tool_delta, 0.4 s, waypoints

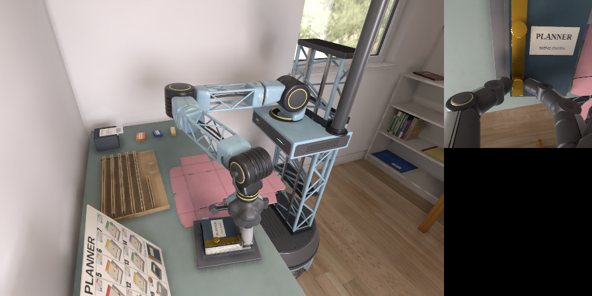R 83 634 479, 0 100 5, -15 -5 99, 17, tips 0 -21 176, 30 125 157, 0 19 179, -30 125 157. Base. Camera 717, 2 55 84, 100 -3 0

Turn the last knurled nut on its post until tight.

R501500500501497567484t500510496i500489509m500486495r500489508 B500500500
